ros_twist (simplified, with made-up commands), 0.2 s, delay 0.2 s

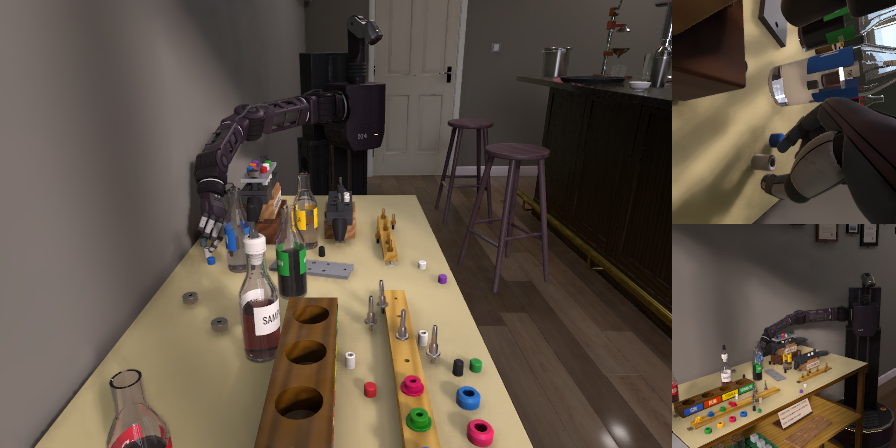R 445 -703 830, 4 -47 -88, 100 9 0, 15, tips 12 20 105, 13 59 106, 5 36 62, -8 34 55, -18 32 50. Base. Camera 1430 -989 1245, -79 51 -35, 55 84 -1

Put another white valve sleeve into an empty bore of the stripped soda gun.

twist: {linear: {x: 0.000, y: 0.001, z: -0.005}, angular: {x: 0.00, y: 0.00, z: 0.00}}
gripper: {position: 0.003}
thumb: {thumb_x: -0.003, thumb_y: 0.010, thumb_z: 0.000}
index: {index_x: 0.000, index_y: -0.015, index_z: 0.001}
middle: {middle_x: 0.000, middle_y: 0.000, middle_z: 0.000}
ring: {ring_x: 0.000, ring_y: 0.000, ring_z: 0.000}
little: {little_x: 0.000, little_y: 0.000, little_z: 0.000}
cmd_vel: {linear: {x: 0.000, y: 0.000}, angular: {z: 0.00}}
